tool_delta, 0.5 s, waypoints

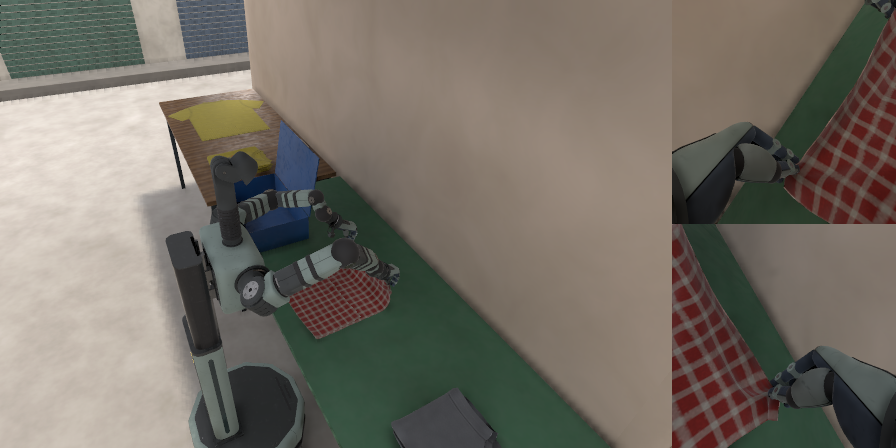R 231 1213 1260, 11 99 10, 70 -15 70, 0, tips 12 34 105, 18 42 106, 2 39 106, -11 38 103. L 87 1198 1500, 15 99 5, -95 15 -28, 0, tips 12 -35 105, 18 -41 105, 4 -40 105, -11 -39 102. Base. Camera 1330, 1 59 80, 100 -2 0

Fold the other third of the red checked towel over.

R504480467494501493500t505531483i497482491m503490494r500500500 L503517484504500502500t504469483i497518491m500508495r500499500 B500500500
